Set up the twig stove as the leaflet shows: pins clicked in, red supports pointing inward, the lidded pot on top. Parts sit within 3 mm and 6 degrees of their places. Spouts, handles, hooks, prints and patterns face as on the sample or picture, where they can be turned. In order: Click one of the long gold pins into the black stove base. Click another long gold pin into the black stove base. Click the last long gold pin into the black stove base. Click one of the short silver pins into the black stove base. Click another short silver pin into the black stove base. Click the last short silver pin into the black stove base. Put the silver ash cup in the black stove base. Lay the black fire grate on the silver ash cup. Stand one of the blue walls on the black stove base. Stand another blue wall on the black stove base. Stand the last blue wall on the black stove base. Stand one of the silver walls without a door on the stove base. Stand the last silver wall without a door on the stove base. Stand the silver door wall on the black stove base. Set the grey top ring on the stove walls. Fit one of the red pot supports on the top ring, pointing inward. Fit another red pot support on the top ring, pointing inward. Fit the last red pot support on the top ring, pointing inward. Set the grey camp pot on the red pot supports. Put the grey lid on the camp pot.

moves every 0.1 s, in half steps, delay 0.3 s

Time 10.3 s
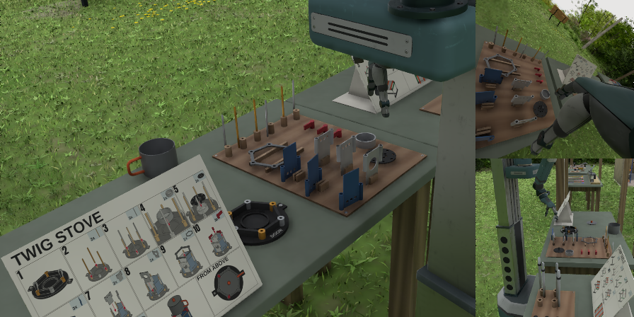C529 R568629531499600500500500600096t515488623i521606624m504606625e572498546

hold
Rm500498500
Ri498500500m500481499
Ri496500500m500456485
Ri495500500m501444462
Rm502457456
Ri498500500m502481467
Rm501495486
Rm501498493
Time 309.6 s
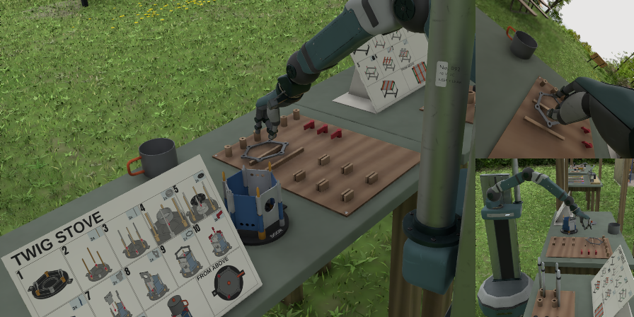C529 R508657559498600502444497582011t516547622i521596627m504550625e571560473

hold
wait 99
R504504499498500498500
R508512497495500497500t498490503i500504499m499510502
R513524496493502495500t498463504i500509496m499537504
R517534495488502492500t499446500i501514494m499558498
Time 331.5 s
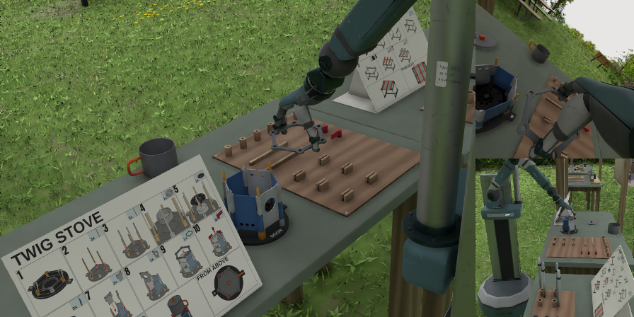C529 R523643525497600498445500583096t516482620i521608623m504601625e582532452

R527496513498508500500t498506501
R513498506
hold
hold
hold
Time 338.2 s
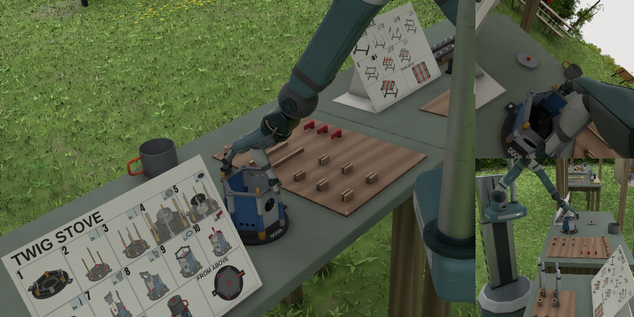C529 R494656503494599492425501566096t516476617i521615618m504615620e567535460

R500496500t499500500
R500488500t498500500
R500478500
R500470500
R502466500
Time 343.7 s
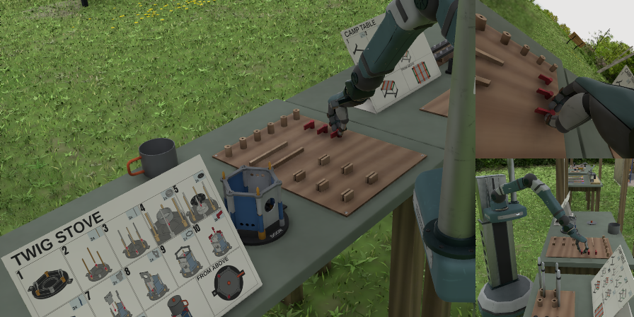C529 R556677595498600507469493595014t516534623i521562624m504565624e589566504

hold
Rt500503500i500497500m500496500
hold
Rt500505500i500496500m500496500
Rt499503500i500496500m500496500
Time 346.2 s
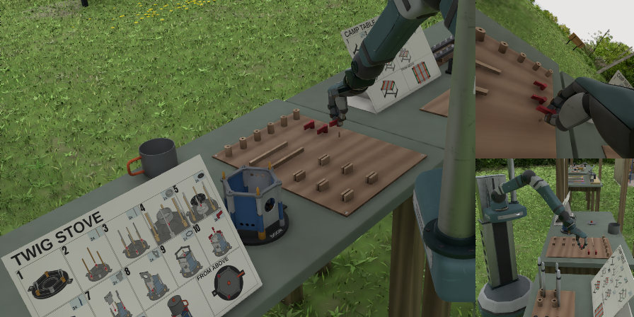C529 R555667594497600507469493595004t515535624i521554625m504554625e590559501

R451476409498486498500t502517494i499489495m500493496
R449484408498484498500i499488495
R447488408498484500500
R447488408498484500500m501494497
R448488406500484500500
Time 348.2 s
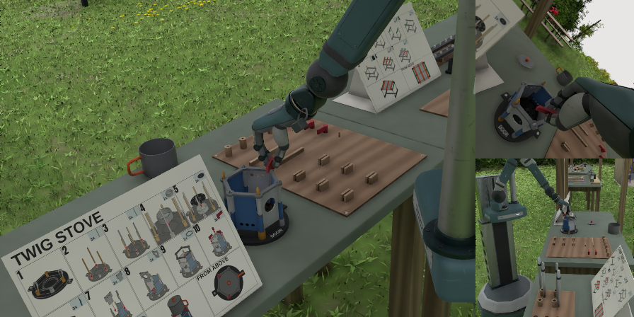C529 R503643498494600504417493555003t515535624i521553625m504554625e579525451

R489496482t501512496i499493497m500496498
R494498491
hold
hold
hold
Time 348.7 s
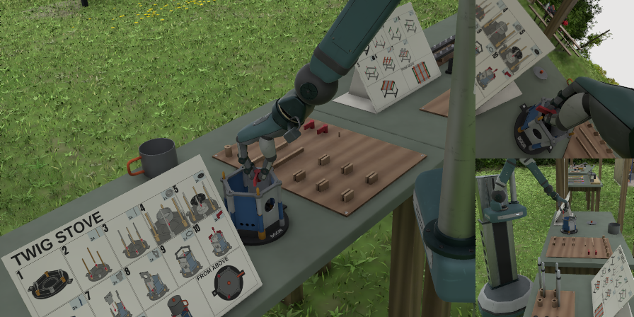C529 R498642488494600503412493548003t515535624i521553625m504554625e578524449

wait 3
R500502500
R500506500502498502500
R500512500
R502518500
R502518500
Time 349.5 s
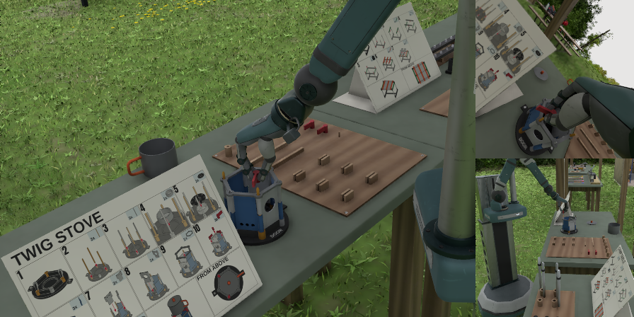C529 R497642487494600503412493548004t515535624i521554625m504554625e578524449

R502516500
R500510500
R500506500
hold
hold
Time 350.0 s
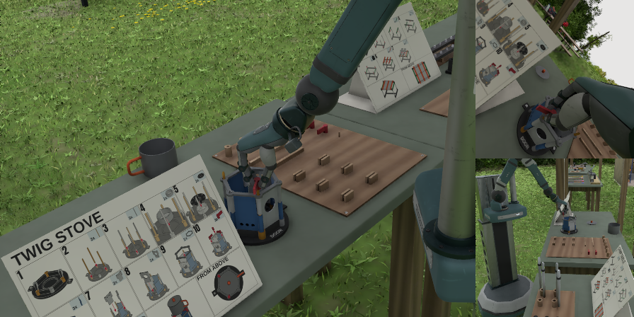C529 R498646487493600504412492547004t515535624i521554625m504554625e576526450

hold
R500502500
R500506500
R500510500
R500512500
R500510500
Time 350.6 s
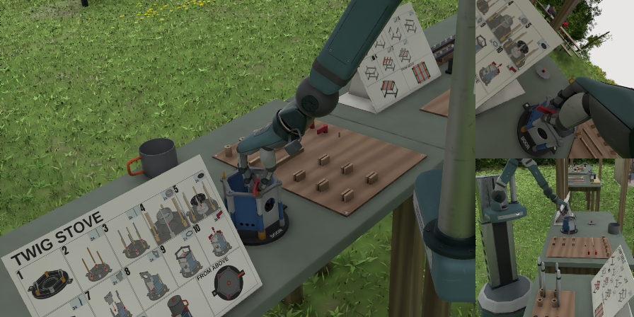C529 R498647487493600504412492547004t515535624i521554625m504554625e575526450

R502506500
hold
hold
R500500500t500509498i500494498m500497499
Rt500503499i500498499m500499499
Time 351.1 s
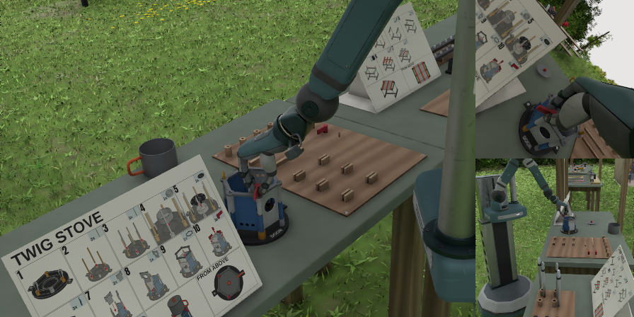C529 R498650487493600504412492547004t515535624i521554625m504554625e573528451

Rt500499500i500501500m500501500
Rt500497500i500503500m500503500
Rt500495500i500505500m500505500
Rt500485500i500518500m500515500
Rt500488500i500516500m500516500
Rt500492500m500512500
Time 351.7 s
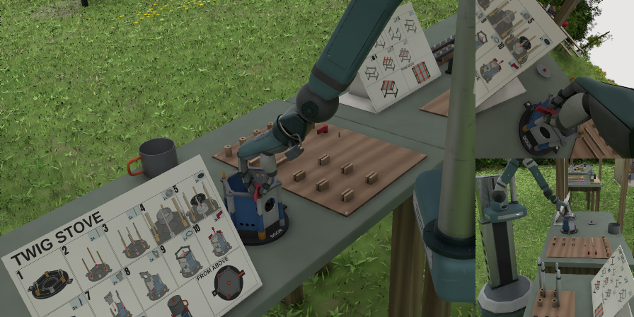C529 R498650487493600504412492547008t515533624i521556625m504556625e573528451

Ri500503500
hold
hold
R502498500500500502500
R502494500503500504500
R504490499503500508500
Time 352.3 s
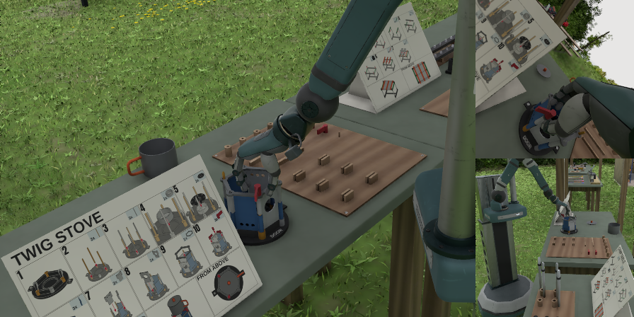C529 R498650487493600504412492547037t515521624i521572625m504573625e573528451

R504486497506500511500
R504484497507500515500
R504484497509500517500
R506484497509500517500
R504484497509500515500
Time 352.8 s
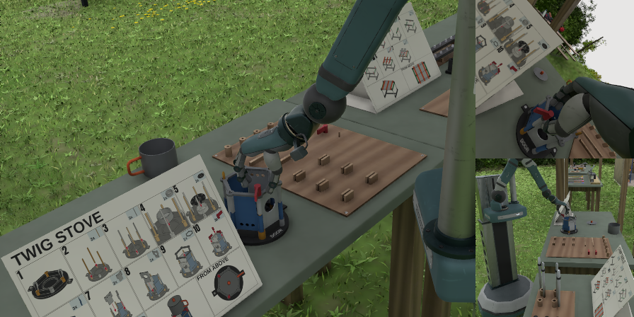C529 R498647487486599507413485546037t515521624i521572625m504573625e575527450

R491486498506498513500
R476490500506498509500
R462494503503496506500
R454500502500496502500
R461514499
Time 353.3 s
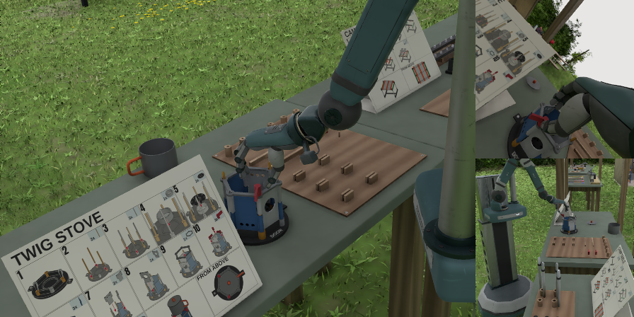C529 R497643487473595514416469544037t515521624i521572625m504573625e576525449

R477526496500498500500
R504522487500498500500
R529510478
R544500486500502502500
R547500504500506500500
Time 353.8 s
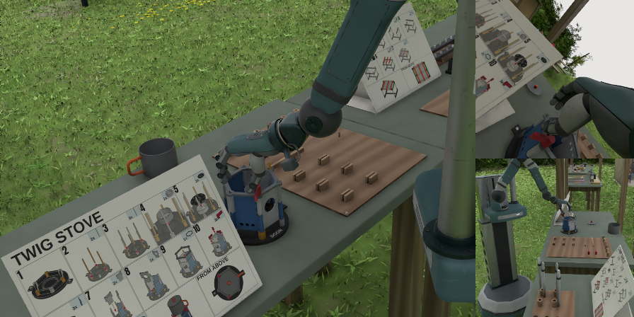C529 R488646487471595514415468542037t515521624i521572625m504573625e570529451

R539500525500508500500
R530500539500510500500
R512500545500510500500
R494500546500508500500
R483500538
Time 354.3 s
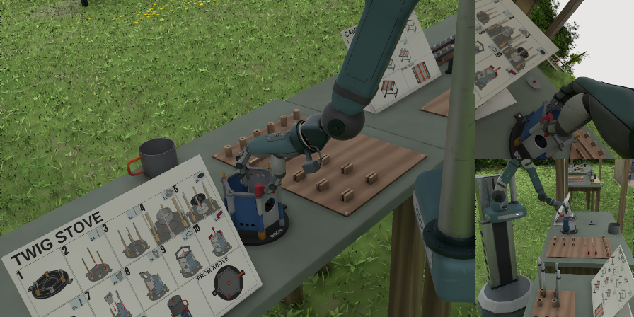C529 R498647488471595515417467545037t515521624i521572625m504573625e573527451

R480500524
R482498513
R487500508
R492500503
R496500501
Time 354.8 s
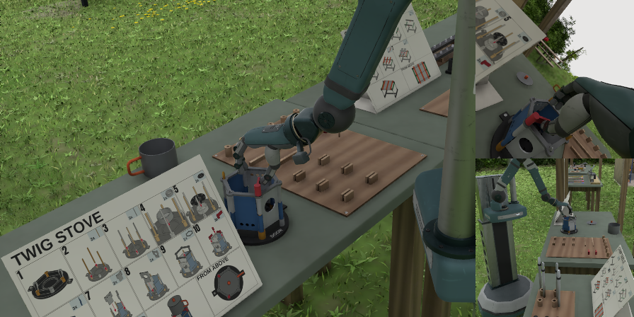C529 R496647497472595517419468549037t515521624i521572625m504573625e572529455

hold
R500498500
R502490500
R506482499500500498500
R504468501497500494500
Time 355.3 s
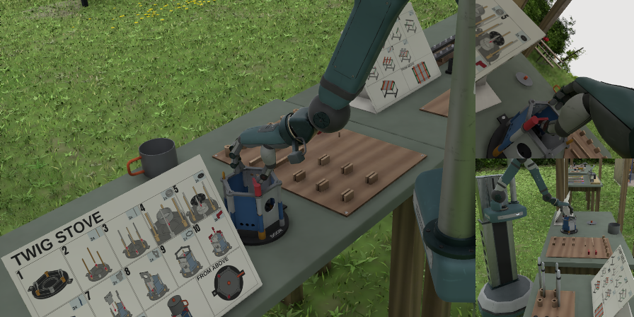C529 R494647498472595517419467549037t515521624i521572625m504573625e571530455

R502458502494500491500
R500462502494500491500
R500476500495500493500
R500488500
hold
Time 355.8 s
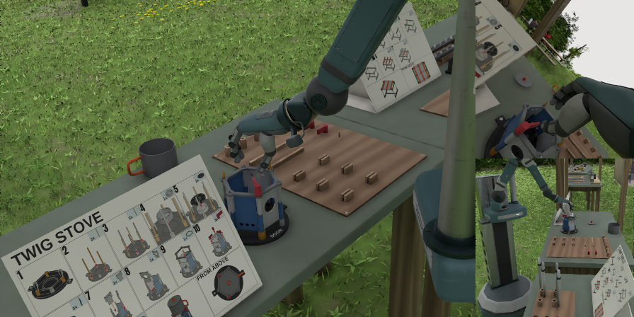C529 R495639498477596514418472550037t515521624i521572625m504573625e576526452

hold
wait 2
R503502508500502500500t500503500
R508506519500504500500t501509499i500495500m501498500
R517512540500508498500t500503500i500499500m501500500
R529516558498514498500t501509498i500494499m500497499
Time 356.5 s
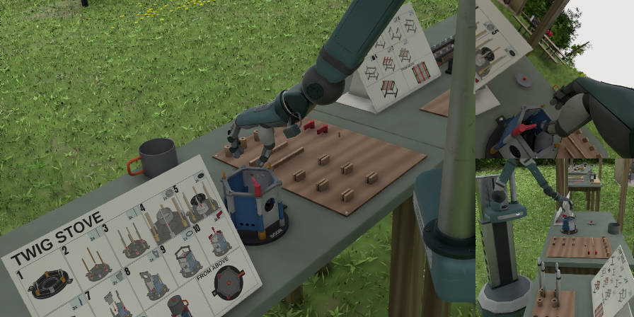C529 R495637498479597513417475551037t515521624i521572625m504573625e579525451

R538520576497518496500t500501500i500499500m500499500
R545524589497520496500t500507499i500495499m500497500
R548528595497520496500t499498501i500501501m500501501
R548526597499520496500t499495501i500502501m500499501
R550524597499520496500
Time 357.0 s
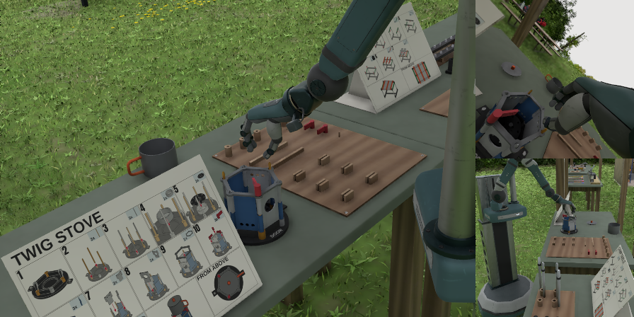C529 R502641512482598513423478560025t516529623i521567625m504571625e578527456

R550526597497520496500m500499500
R548526597497520496500
R548526597497518496500
R550526595498518498500
R552526594498518498500
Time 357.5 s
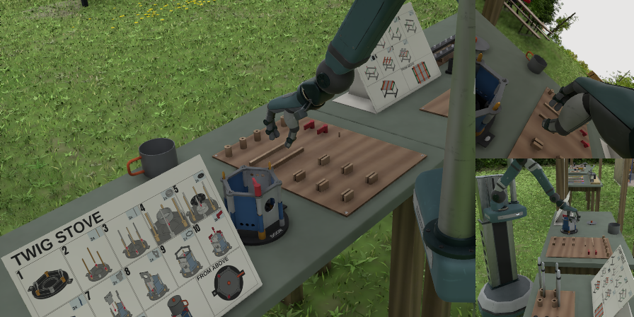C529 R514649538488598513436482574029t515525624i521569626m504570625e578533469

R550526597497516496500
R550526597497516496500
R550526595498516498500
R550526595498516498500
R550526595498514498500
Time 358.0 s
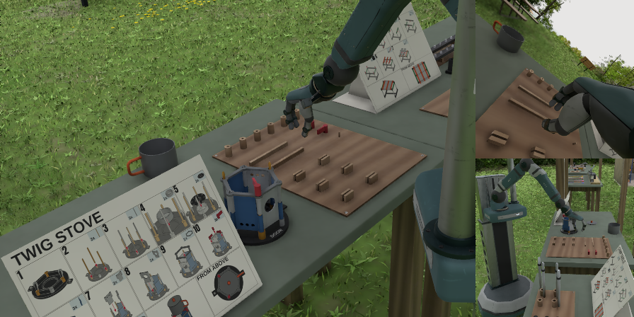C529 R527656563493599511448487585030t515524624i521569626m504569625e580542483

R550526595498514498500
R547524591498512498500
R544522585498512498500
R537518570498510498500
R530514553
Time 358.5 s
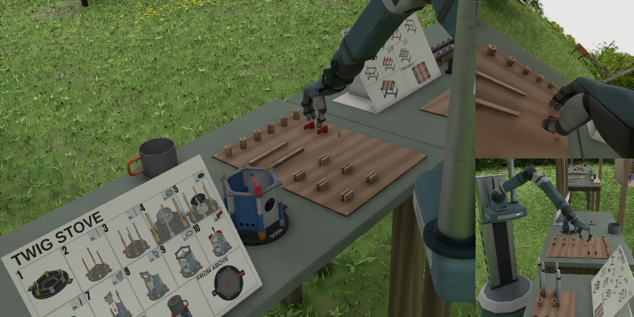C529 R540664589496600508460491591030t515524624i521569626m504569625e583556496

R518508533500504500500
R511504516
R505502505
hold
hold
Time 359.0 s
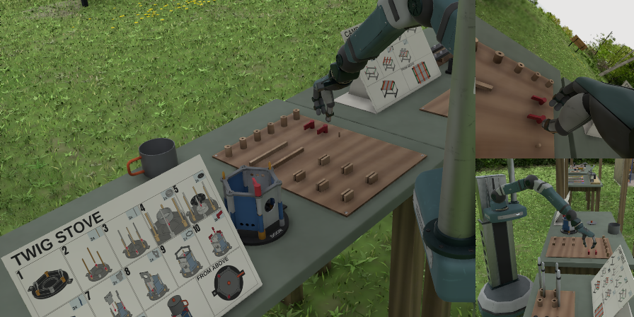C529 R547668604498600506467493594030t515524624i521569626m504569625e587569505

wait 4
R498506500t501502500i500497500m500499500
R498512502t501509498i500493498m500497499
R500524502t500503499i500497499m500499499
R500534500t501509498i500494498m500497499
R500536500t500499500i500500501m500500501
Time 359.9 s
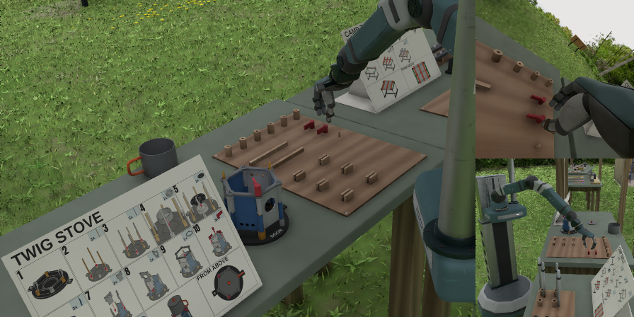C529 R547669604498600507467493594028t515525624i521568626m504569625e587570505

R500532500t500506499i500496499m500498500
R500522500t501512497i499492498m500495499
R500510500t500498501i500501500m500499500
Rt499493502i500506502m500500501
Rt499491502
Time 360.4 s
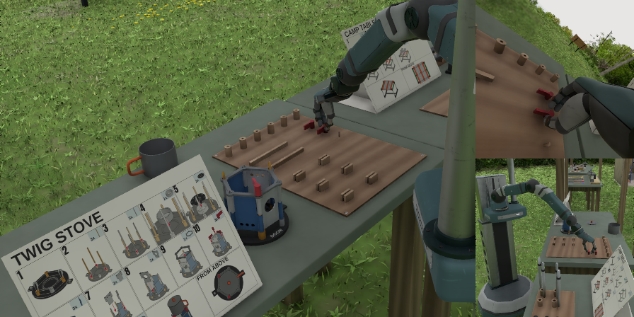C529 R547677604498600506467493594016t516533623i521561624m504566625e586576507

Rt499495501
R500500500t500499500i500501500
Rt500506500i500494500m500495500
hold
Ri500494500m500494500
Rt500504500i500494500m500494500
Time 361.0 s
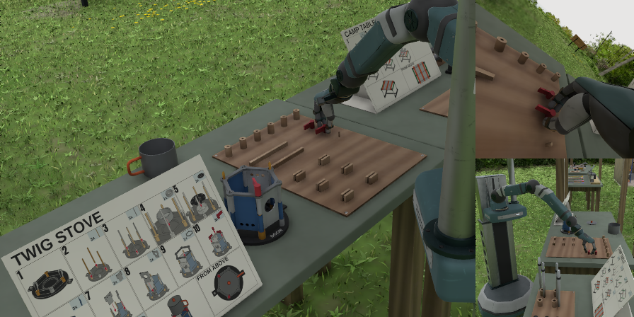C529 R547678604498600507467493594023t515527624i521566626m504566625e586577507

Rt500504500i500494500m500494500
Rt500499500i500494500m500494500
Ri500494500m500494500
Rt500505499i500496499m500499499
Rt501514496i499493497m500498498
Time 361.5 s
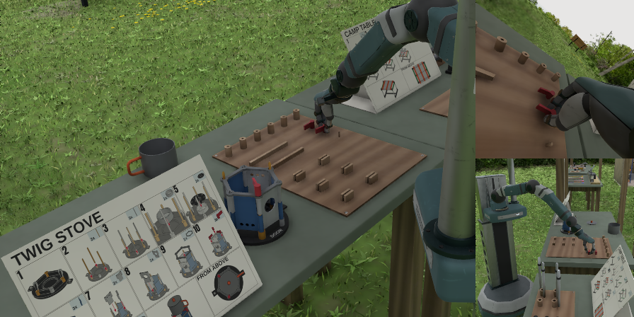C529 R547678604498600507467493594008t515534625i521557626m504557626e586577507

Rt502521493i499490495m500497497
Rm500495497
R500492500i499488495m500494497
R500482500t502518494
R500466500t502519493i499487494
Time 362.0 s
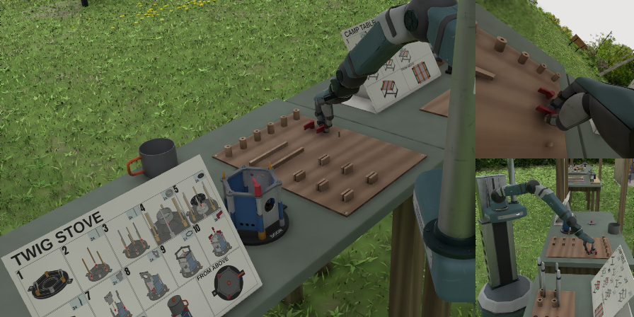C529 R547678604498600507467493594004t515535624i521554626m504555625e586577507

R497450494t503520493
R483442473500496500500t503519493m501494497
R464444448500492500500i498489495m501492496
R451454430500488500500
R444466419500486498500
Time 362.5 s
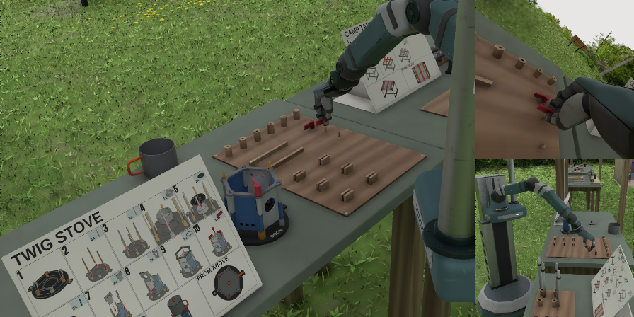C529 R547671604497600507467493594002t515537624i522552625m503555625e586571505

R442476415498486498500
R437480412498486500500
R437480412500484500500
R437480412500484500500
R437480412498484500500
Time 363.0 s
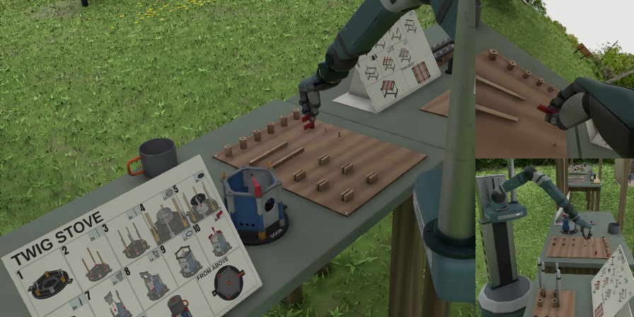C529 R534660585497600507456493590002t515537624i521552625m503555625e582555495

R437480410498484500500
R437480410498482500500
R437480410500482500500
R435480412500482500500
R435480412498482500500
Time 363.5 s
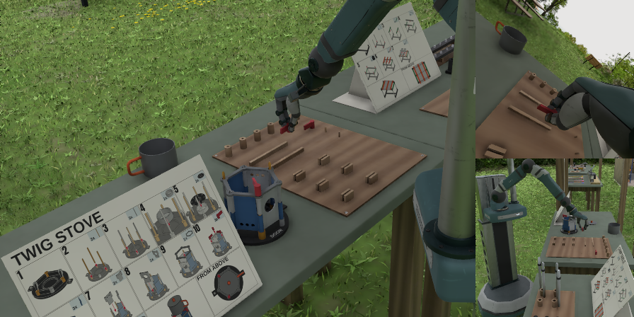C529 R518654561496600506443492582002t515537624i521552625m503555625e577544483

R437480410498480498500
R439480410500480500500
R437480410500480500500
R437480410498480500500
R437480414498482500500
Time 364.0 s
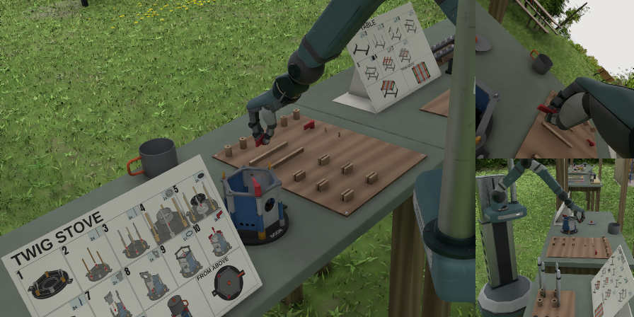C529 R501649538495600505430493571002t515537624i521552625m503555625e572538471

R442482417498482500500
R453484431500486500500
R464488448500488500500
R477494466
R489496482
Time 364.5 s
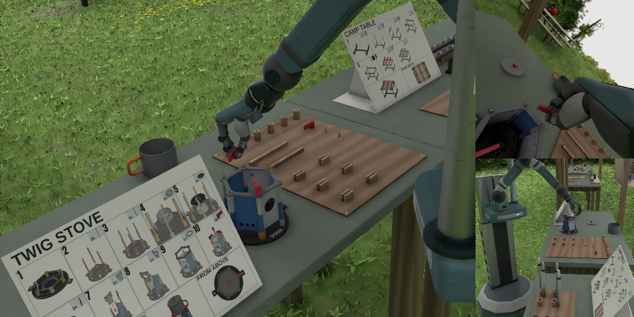C529 R485644515494600504418493557002t515537624i521552625m503555625e568535461

R495498493500498500500
hold
hold
hold
hold
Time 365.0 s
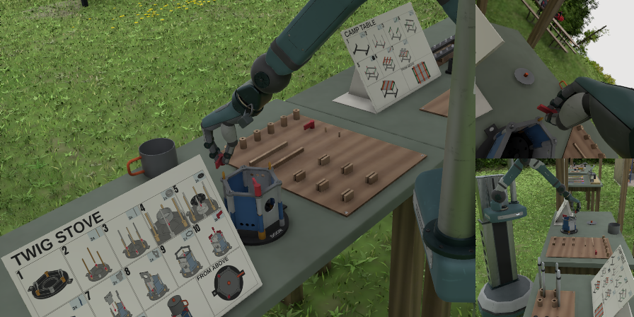C529 R480642507494600504415493552002t515537624i521552625m503555625e567534458

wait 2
R500504498
R499506496
R499512496500498502500
R501516496502498502500
R502518498
R500514500
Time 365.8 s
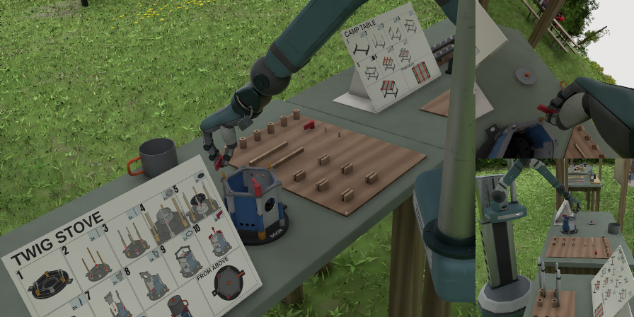C529 R479643506494600504415493551002t515537624i521552625m503555625e566534458

R500510500
R500506500
hold
hold
hold
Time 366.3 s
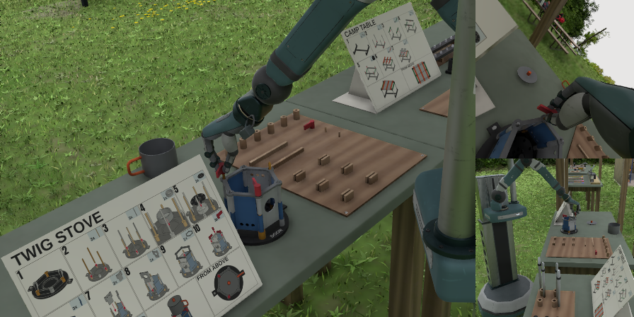C529 R479647506494600504414492551002t515537624i521552625m503555625e565536459

R500504500
R500508500
R500510500
R500510500
R500510498
hold
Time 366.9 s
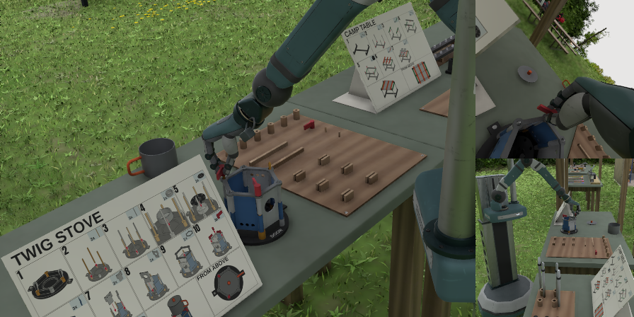C529 R479648506494600504414492551002t515537624i521552625m503555625e564537459

R500504500
hold
Rm502491495
hold
Rt502514496i499491497m501493497
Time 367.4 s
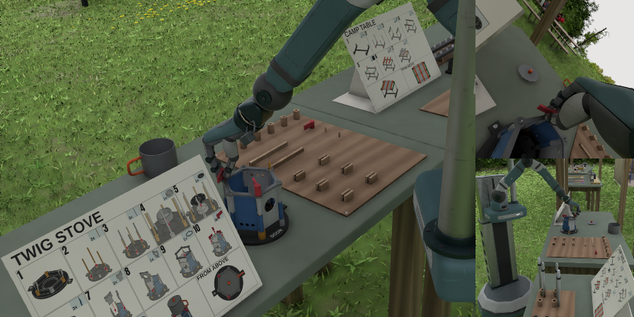C529 R479650506494600504414492551002t515537624i521552625m503555625e563538460

Rt501505499i500497499m500497499
Rt500499500i500501500m499501500
Rt500497500i500504500m499503500
Rt500496500i500505500m499505500
Rt501484499i500517499m500512499
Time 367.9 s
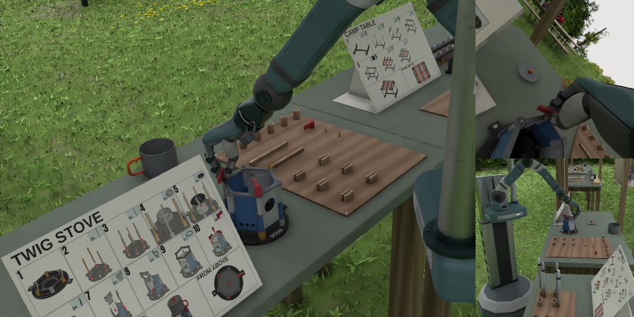C529 R479650506494600505414492551004t514536624i522553625m504556626e563538460

Rt501485500i500518500m500516500
Rt501491500i500514500m501511500
Ri499505500
hold
hold
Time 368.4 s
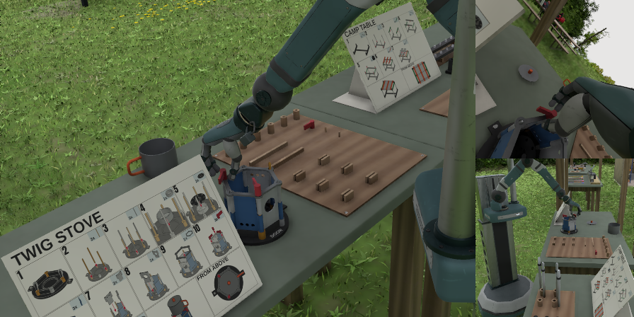C529 R479650506494600504414492551034t515521624i522570625m503570625e563538460

R502496500
R502494498503500504500
R502492498503500508500
R504488497506500511500
R504484497509500515500
R504482497509500515500
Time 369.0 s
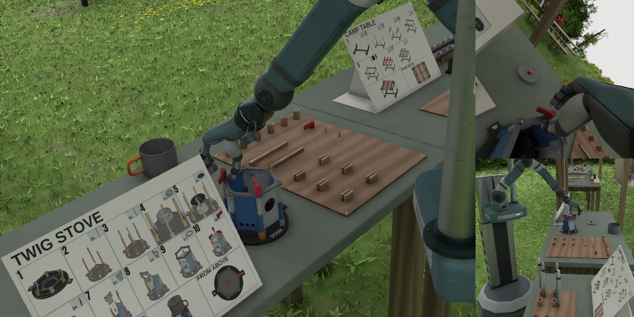C529 R479649506492599506414490551036t515521624i521572625m504572625e564537460

R504484497509500515500
R502484498509500515500
R496486499506500513500
R484488501506500511500
R469494506503498508500
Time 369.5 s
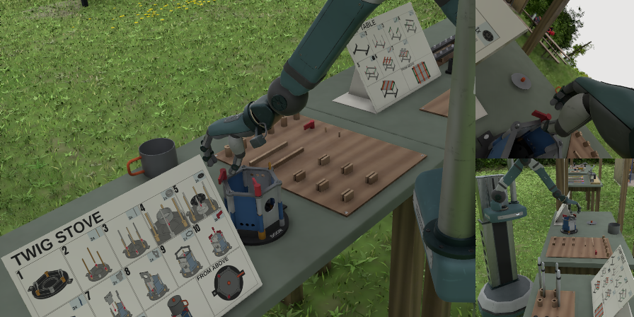C529 R480645505479597513417475549036t515521624i521572625m504572625e566535458

R457500508
R459510508500498500500
R470520503500498500500
R494520491500498500500
R516512479
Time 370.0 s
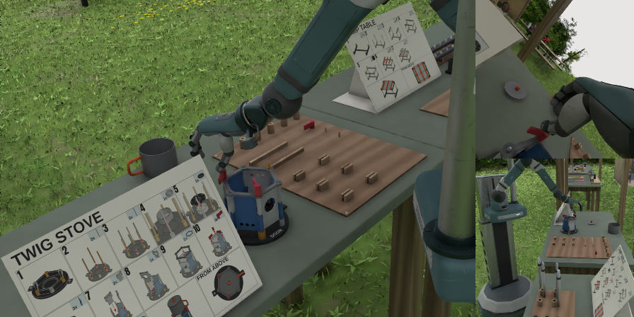C529 R472643507472595516418468547036t515521624i521572625m504572625e564536458

R535506479
R541502488
R536500499500504500500
R530500509500504500500
R518498511
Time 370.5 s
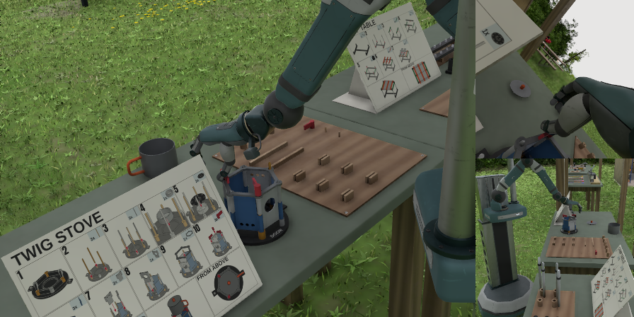C529 R475647503472595516418468547036t515521624i521572625m504572625e562538458

R512500510500502500500
R507500507500502500500
hold
R502500502
R500500502
